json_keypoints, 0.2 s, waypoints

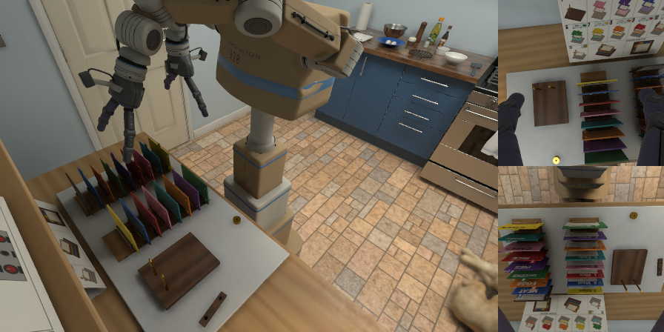R 348 6 393, 0 0 -100, 0 100 0, 126, tips 0 -102 126, 0 101 130. L 586 93 419, 48 -1 -88, -1 -100 0, 126, tips 0 75 146, 0 -74 147. Base. Camera 696 648 786, -52 -53 -67, -74 67 4
{"right": {"points": [347.8, 6.7, 513.1, 347.6, -66.7, 393.3, 347.5, 79.4, 392.9], "thumb": [0.0, -102.0, 126.3], "index": [0.0, 100.8, 129.6]}, "left": {"points": [528.8, 94.3, 524.6, 585.8, 20.4, 419.6, 587.0, 166.5, 419.1], "thumb": [0.0, 74.5, 146.0], "index": [0.0, -74.0, 146.6]}, "base": [0.0, 0.0, 0.000]}

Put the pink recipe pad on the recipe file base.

{"right": {"points": [348.1, 4.5, 513.1, 347.9, -68.7, 393.2, 347.9, 77.4, 393.0], "thumb": [0.0, -102.5, 126.3], "index": [0.0, 102.1, 128.3]}, "left": {"points": [529.0, 91.9, 524.6, 585.9, 18.2, 419.4, 587.2, 164.3, 419.2], "index": [0.0, -74.1, 146.5]}, "base": [-5.9, 50.4, 0.024]}
